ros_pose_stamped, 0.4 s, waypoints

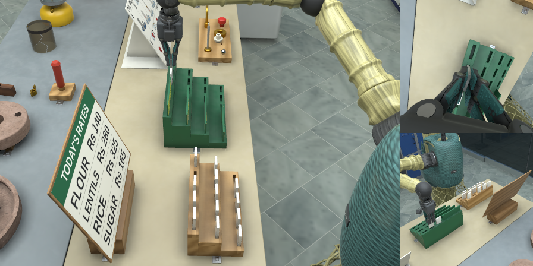R 800 -457 197, -1 0 -100, -98 -20 1, 6. Camera 459 763 1027, 14 -72 -68, -98 -21 2
pose: {position: {x: 0.8001, y: -0.4568, z: 0.1975}, orientation: {x: 0.775, y: -0.632, z: -0.003, w: 0.002}}
gripper: {position: 0.0063}

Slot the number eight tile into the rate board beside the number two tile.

pose: {position: {x: 0.7994, y: -0.4567, z: 0.1774}, orientation: {x: 0.775, y: -0.632, z: -0.003, w: 0.003}}
gripper: {position: 0.0005}
